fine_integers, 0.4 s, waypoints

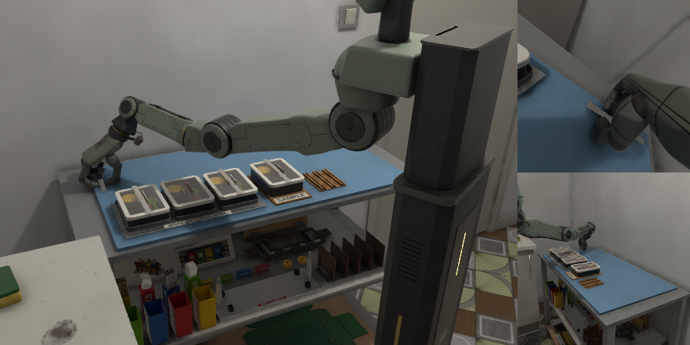R 854 163 829, 3 -1 -100, 47 88 0, 8, tips 22 36 128, 24 75 129, 8 52 90, -13 49 80. Base. Camera -414 986 1599, 55 -70 -45, -78 -62 1
85449,16344,82879,7566,30139,-89,844,2216,3606,12847,2377,7514,12939,819,5206,8980,-1338,4858,7977,0,0,0

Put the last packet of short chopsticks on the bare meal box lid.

85475,16330,82602,7585,30136,-116,115,2219,4088,12850,2389,6949,13082,817,5208,8992,-1336,4858,7987,5,0,1
